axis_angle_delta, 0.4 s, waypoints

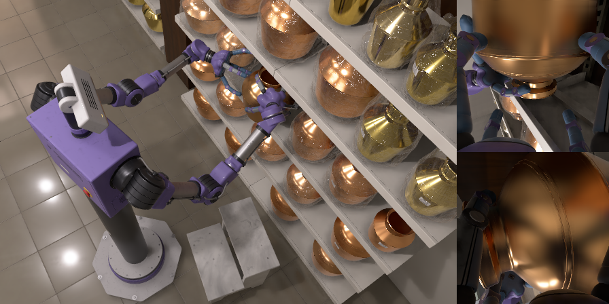R 838 -187 1059, 71 54 -46, -69 37 -63, 195, tips 0 -88 187, 138 0 162, -1 141 160, -93 5 183. L 825 -48 1075, 28 -95 -10, 66 27 -70, 179, tips 0 100 179, 99 0 179, 0 -99 179, -99 0 179. Camera -235 -795 2514, 41 31 -86, 67 -74 5

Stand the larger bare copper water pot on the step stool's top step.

right position: 0.0 0.2 0.0; rotation: 0.17 -0.15 0.97 0.2; gripper: 18.8; thumb: 0.0 3.4 0.3; index: 0.2 0.0 -0.1; middle: 0.2 -0.1 0.0; ring: 1.5 -0.6 0.3
left position: 0.0 0.1 0.0; gripper: 18.0; thumb: 0.0 0.0 0.0; index: 0.0 0.0 0.0; middle: 0.0 0.0 0.0; ring: 0.0 0.0 0.0
